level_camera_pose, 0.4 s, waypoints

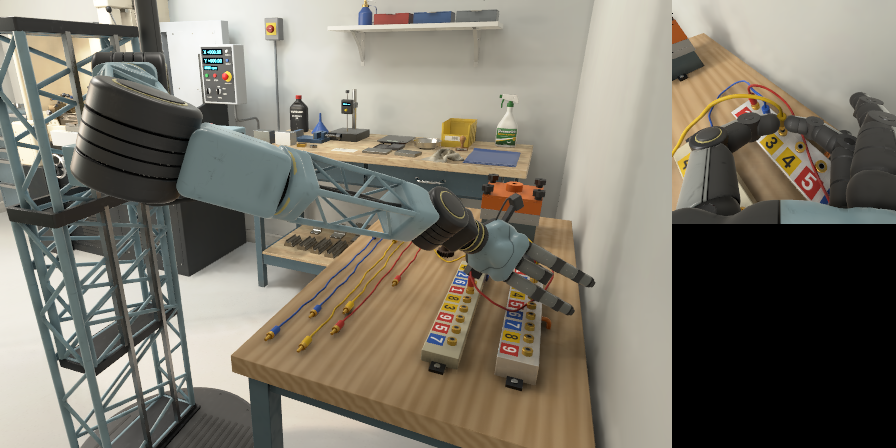R 388 384 794, 81 48 32, 33 7 -94, 5, tips 0 -17 159, 30 94 176, 0 11 161, -30 94 177. Base. Camera 1350, 0 35 94, 100 0 0
R597596449581548532533507406005t500500500i500500500m500500500r500500500 B500500500

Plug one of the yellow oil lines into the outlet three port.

R597598448581549532533508406000t500509495m500485491
